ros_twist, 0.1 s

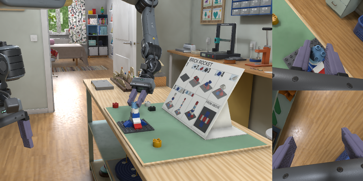R 532 -310 933, 7 10 -99, 22 -97 -8, 94. L 394 245 917, 24 -75 -61, -95 -30 0, 31. Base. Camera 1183 -525 1235, -69 68 -23, 70 71 0

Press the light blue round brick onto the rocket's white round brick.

right_twist: {linear: {x: 0.000, y: 0.000, z: 0.000}, angular: {x: 0.00, y: 0.00, z: 0.00}}
right_gripper: {position: 0.094}
left_twist: {linear: {x: -0.010, y: 0.009, z: -0.040}, angular: {x: 0.11, y: 0.00, z: 0.04}}
left_gripper: {position: 0.000}
cmd_vel: {linear: {x: 0.000, y: 0.000}, angular: {z: 0.00}}
